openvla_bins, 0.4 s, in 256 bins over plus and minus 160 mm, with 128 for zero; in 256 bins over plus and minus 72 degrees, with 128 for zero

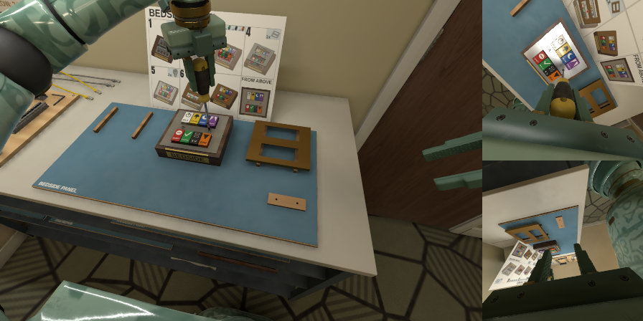R 296 11 313, -69 32 65, -20 78 -59, 44. L -88 -177 476, -1 62 78, 86 -39 32, 33. Base. Head 12 52. Camera 474, 0 -62 -79

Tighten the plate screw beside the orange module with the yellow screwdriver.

128 128 128 128 128 128 101 127 128 128 128 182 196 46 128 128 128 128 128
